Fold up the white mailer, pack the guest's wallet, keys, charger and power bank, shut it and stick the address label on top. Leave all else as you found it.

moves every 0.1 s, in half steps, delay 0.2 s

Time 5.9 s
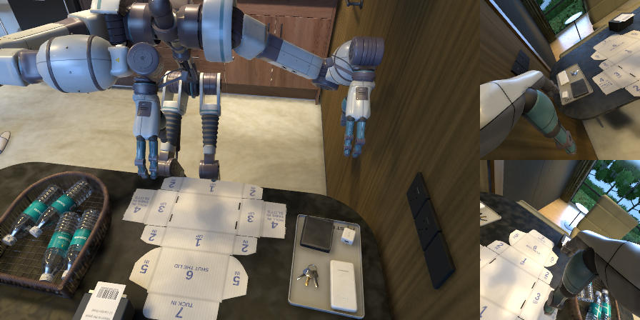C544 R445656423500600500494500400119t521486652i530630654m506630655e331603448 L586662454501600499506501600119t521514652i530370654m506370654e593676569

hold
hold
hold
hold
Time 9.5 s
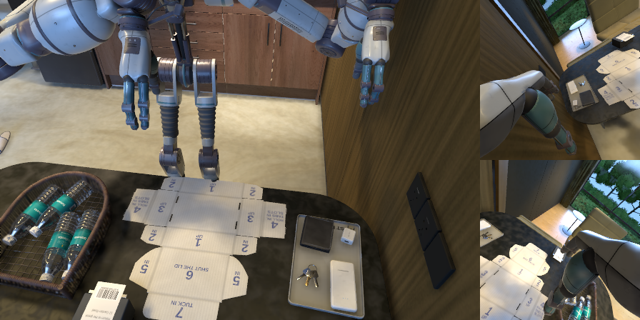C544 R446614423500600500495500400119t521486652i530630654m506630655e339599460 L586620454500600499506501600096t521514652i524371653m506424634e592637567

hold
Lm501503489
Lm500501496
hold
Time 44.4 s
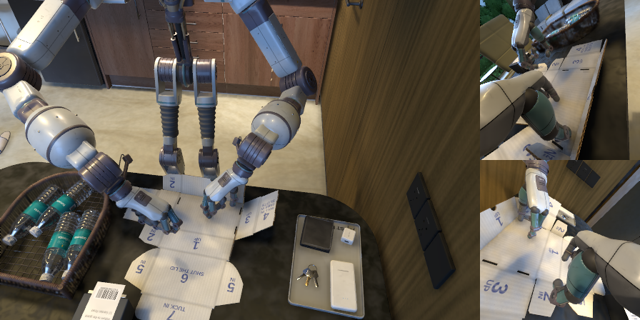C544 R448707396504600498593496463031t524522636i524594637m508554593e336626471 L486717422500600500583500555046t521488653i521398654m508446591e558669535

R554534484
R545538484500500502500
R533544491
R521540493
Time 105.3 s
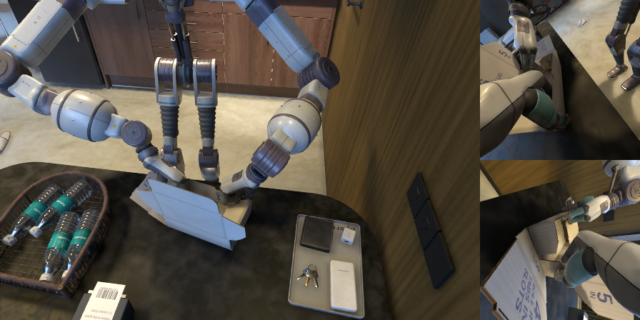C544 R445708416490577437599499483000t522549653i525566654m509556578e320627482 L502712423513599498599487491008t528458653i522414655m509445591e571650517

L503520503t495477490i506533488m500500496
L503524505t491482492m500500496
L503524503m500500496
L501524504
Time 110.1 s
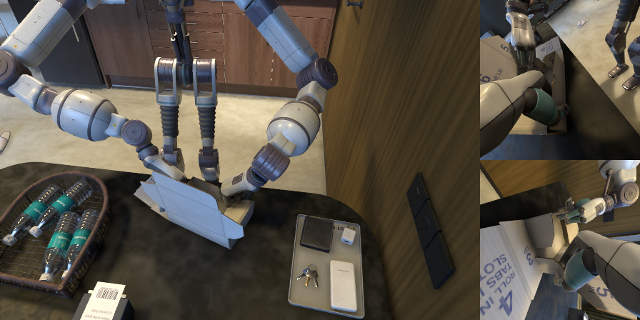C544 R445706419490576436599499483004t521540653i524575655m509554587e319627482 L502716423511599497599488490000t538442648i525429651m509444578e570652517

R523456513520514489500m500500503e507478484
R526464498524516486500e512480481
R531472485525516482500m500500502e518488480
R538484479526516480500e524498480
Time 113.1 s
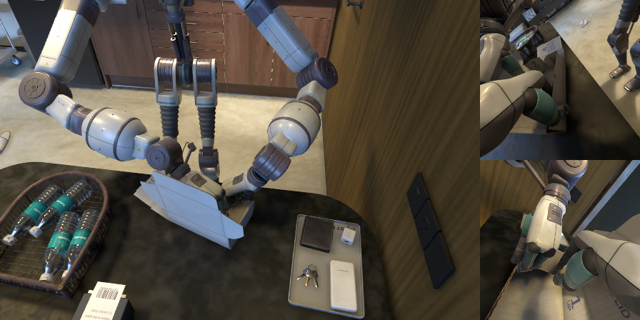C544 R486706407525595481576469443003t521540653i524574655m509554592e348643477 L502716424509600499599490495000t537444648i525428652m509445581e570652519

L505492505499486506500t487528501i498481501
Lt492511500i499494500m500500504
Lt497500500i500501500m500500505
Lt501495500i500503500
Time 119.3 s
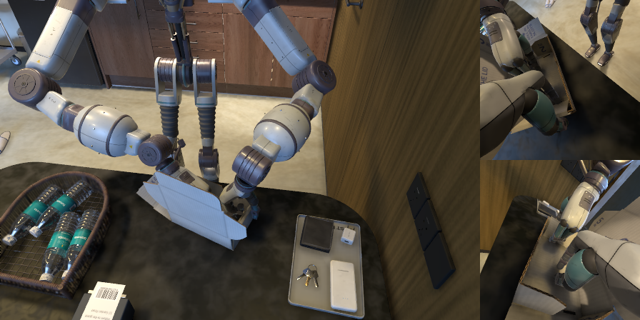C544 R471717421513599490579484441001t521543652i524575655m509554592e338642481 L508713413537592488587461472020t521468652i522408654m509445591e564647503

Rt502493502 L507504494t500494499i501508499
L507504494m500500498
Rt502492503 Lt500500501i501505500
Rt502492503
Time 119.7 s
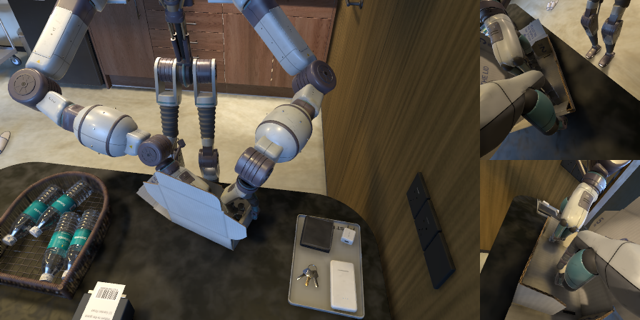C544 R471717421513599490579483441001t521543652i524575655m509554592e338642481 L508713413536593488588462472016t522464652i522410654m509445588e565647503

Rt502491503
Lm500500501
Rt502491502 Lt500499499
Rt502491502
Rt502490502
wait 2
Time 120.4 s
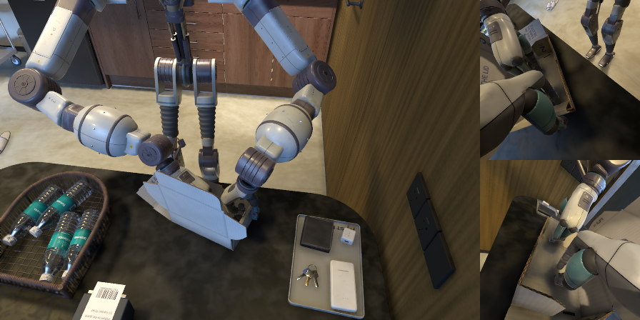C544 R471717421514599490579483441003t521541653i524575655m509554592e338642481 L508713413536593488588462472017t522465652i522410655m509445588e565647503

Rt502490502
hold
Rt502490502
Rt502489502
hold
Li500505499
Lt500499500i500504499
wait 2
Rt502489502 L507502494502500502500i500504500
L511500493503500503500i500501500
L513500493501500504500t500501500i500501500
L512500491i500501500
L514502491500500502500t500502500i500501500
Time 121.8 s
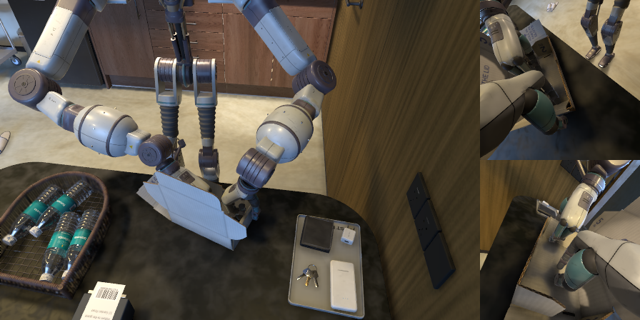C544 R471717421514599490579483441003t522541653i524575655m509554592e338642481 L509713412534593489589464471018t522464652i522407655m509445588e565647503

L516502490501500504500t500503501i500501500m499501504
Rt502487503 L512502491t500500501i500501500
Rt501486503 L507504494500498500500m500501504
Rt501485503 L503506495t500498501i500501500
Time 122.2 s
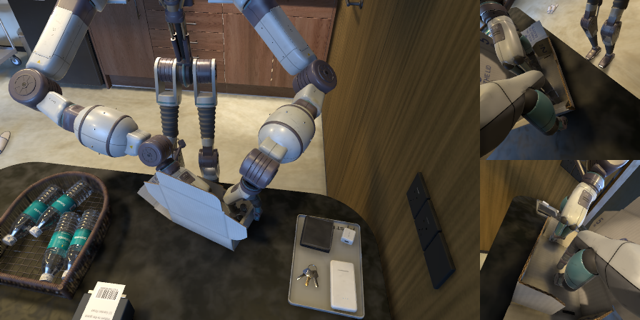C544 R471717421514599490579483441001t523543652i524575655m509554592e338642481 L510713412533594488589465470022t521467653i521405655m508445590e565647503

L503506497502498500500t500497500
Rt500484503 L502506498t500497500
L500506498500500498500t500497500
Rt500483504 L500506498t500497500
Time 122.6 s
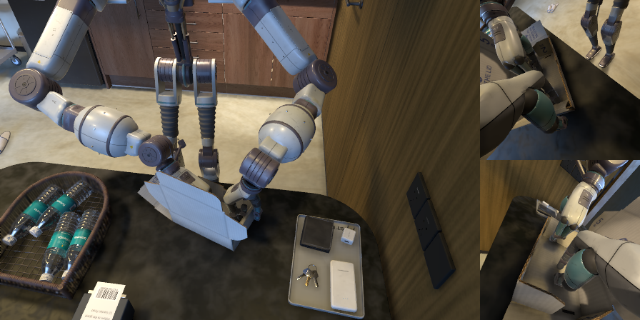C544 R472717421514598490579483441001t522543652i524575655m509554592e338642481 L510713412534593489589464471019t522464653i521405655m509445591e565647503

L498506498500500498500t500497500
Rt500483504 Lt500496499i501508499
Lt500496498m500500498
Rt499482503 Lt500494498i501509499m500500497
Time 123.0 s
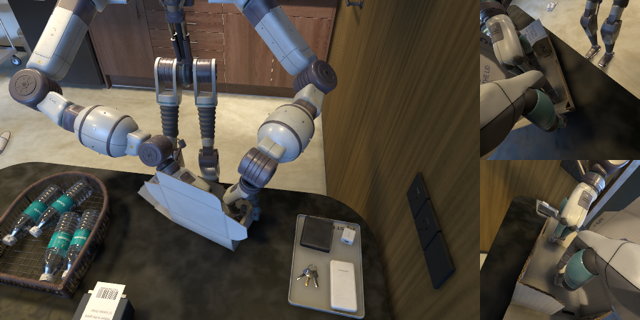C544 R472717421514598490579483441002t522542653i524575655m509554592e339642481 L509713412536593488588462471017t522462653i521405655m509446593e565647503

L500502498t500493498i501508499m500500496
Li501508499m500500497
Rt499481502 Lt501492498i501508499m500500497
Lt501491498i501508499m500500497
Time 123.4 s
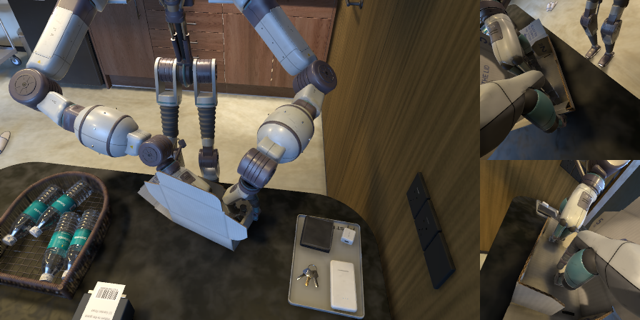C544 R472717421514599490579483441002t522542653i524575655m509554592e338642481 L509713412535593488588463471013t522461652i522410654m509445589e565647503

Lt501490498i501509499m500500496
Rt499481503 Lt501489497i501509498m500500496
Lt501488497i501510498
Lt501487497i501511498
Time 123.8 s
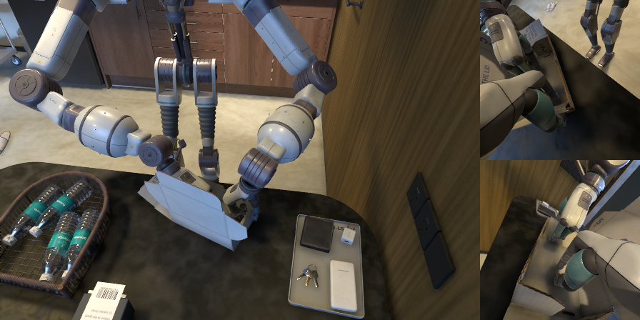C544 R472717421514598490579483441003t522541653i524575655m509554592e339642481 L509713412535593488588463471009t522459652i522413654m509445584e565647503

Lt501486496
L498502498500500502500i501510498m500500501
Rt498481503 L500502498503500505500t502485496i502511498
L500500500504500507500t502484495
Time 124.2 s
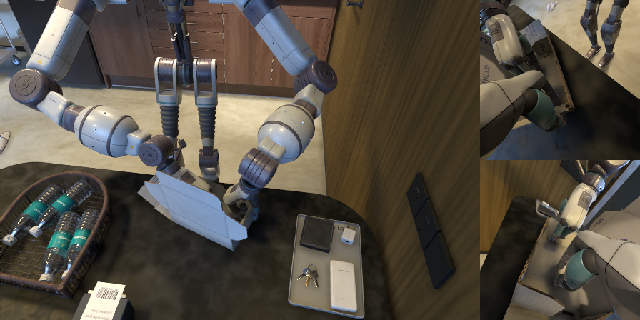C544 R472717421514598490579483441003t522541653i524575655m509554592e339642481 L510713412535593488588463471007t522458652i523415654m509445583e565647503

L500500500504500509500t502483494i501511497
L502500500504500509500t502482494
L502500500504500509500t503481493i501510497m500501499
L502500498502500508500t503479493i501510498
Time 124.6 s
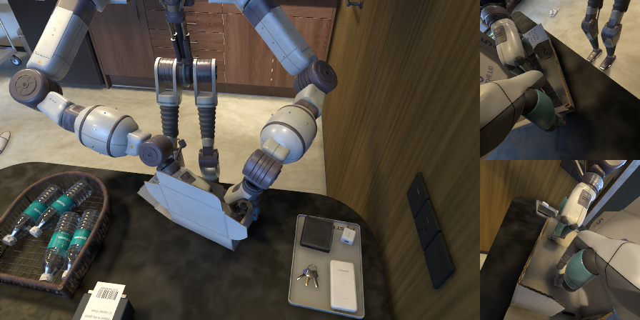C544 R472717421514598490579483441003t521541653i524575655m509554592e339642481 L509713412529595490590469470006t522458652i523419653m509444584e565647504

Lt503478492
Lt503477491i501510497m500501498
Lt504476491i502511497
Rt499482503 Lt504475491
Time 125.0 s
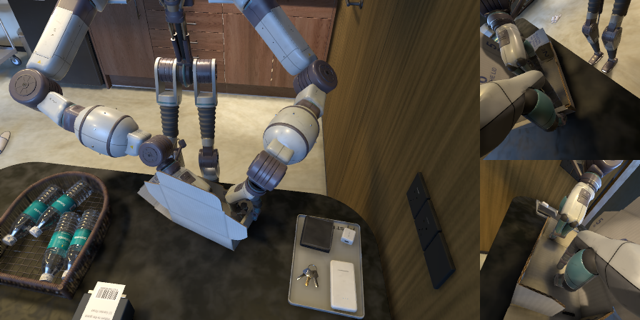C544 R472717421514598490579483441003t522541653i524575655m509554592e339642481 L509713412526596490591473469005t522458652i523421653m509444584e566647504

L502500500503498503500i502511497
Lt504474490i501512496m500502499
Lt504474489m500502499
L500502498t505473489i502512496
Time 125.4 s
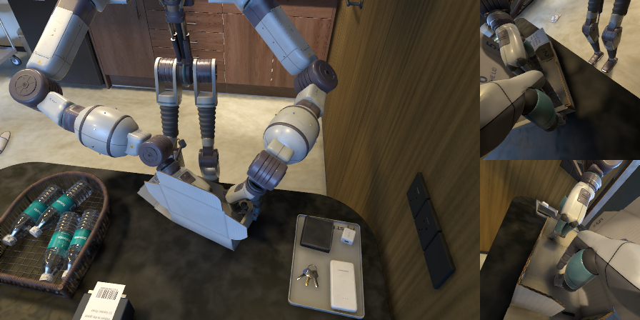C544 R472717421514598490579483441004t522541653i524575655m509554592e339642481 L510713412525596491591473469004t522457652i524422653m509443582e566647504

Rt498483503 Lt505472488i502513496
Lt505471488m500502499
Lt505470487i502513495m500501498
Lt505471488m500501499
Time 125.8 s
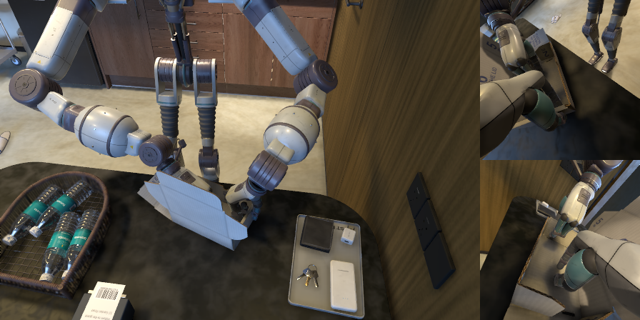C544 R472717421514598490579483441004t522541653i524575655m509554592e339642481 L510713412526596491591473469002t522456652i524424652m509443581e566647504

L500502500502498502500t502486495i501506498m500501500
L500502500502498500500t500501500i500499500m500500502
L500504500500498498500m500500502
L500504500499498496500t500501500i500499500
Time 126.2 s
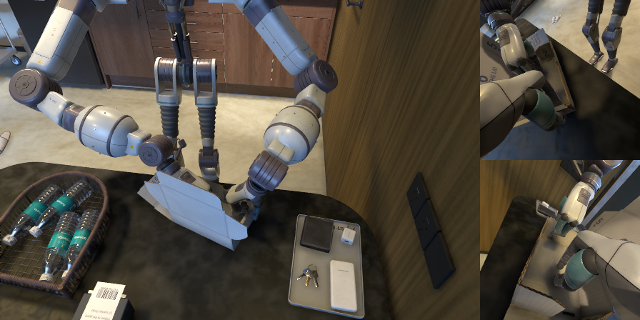C544 R472717421514599490579483441003t521541653i524575655m509554592e339642481 L510713412526596491591473469003t522457652i524423652m509443580e566647504

Rt498483503 L502506500498500492500t501500500
L502508498497500486500t501501500i500499501
L500510498494500483500t500504500i499496501
L500510498494500483500
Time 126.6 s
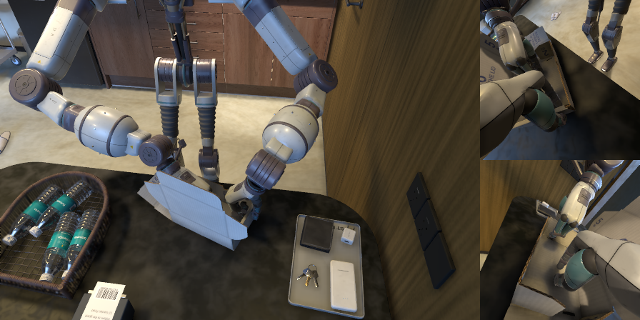C544 R472717421514598490579483441003t521541653i524575655m509554592e339642481 L510713412532594489589467470007t522459652i524421652m509442582e566647504

L499508496495500487500i499497500
hold
Rt499483503 Li500500499
L502502498t500501501i499496501m500501503
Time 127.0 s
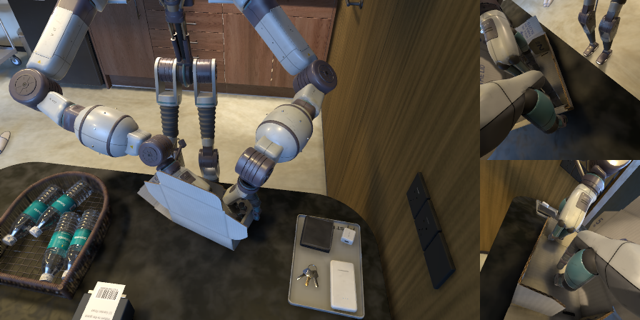C544 R472717421514598490579483441003t521542653i524575655m509554592e339642481 L510714412540591486586458471012t522462652i523417653m509442582e565647503

Lt500499501i499494502m500503511
Lt500497501
Lt500496500
Lt500494498i501506499
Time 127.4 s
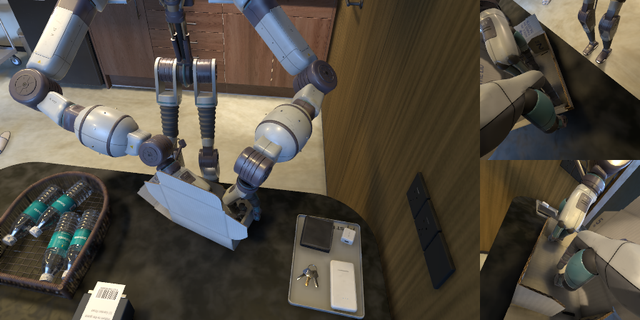C544 R472717421514598490579483441003t521541653i524575655m509554592e339642481 L510714412540591486586458471014t522462653i522411655m509445591e565647503

Lt502482494i503520496m500500498
Lt503471489i505531491m500500496
Lt503471488i504528490
Lt503472489i504525491m500500496
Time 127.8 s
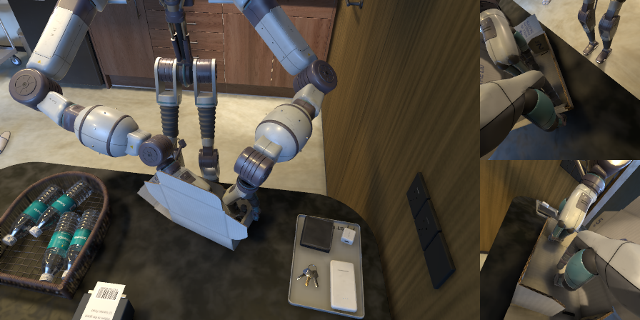C544 R472717421514599490579483441003t521541653i524575655m509554592e339642481 L510714412540591486586458471004t522456651i523419654m509445591e565647503

Lt503472489m500500496
Li503520493
Lm500500496
hold
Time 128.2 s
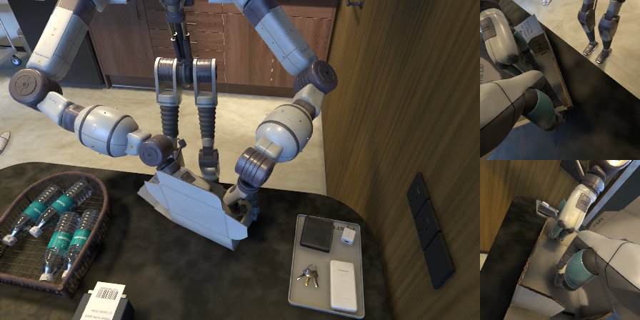C544 R472717421514599490579483441003t521541653i524575655m509554592e339642481 L511714412539591486586458471000t522453651i524425652m509443588e565647503

Lt504473489m500500496
Rt499484502
L498502498500498500500
L498500498502498502500m500501497
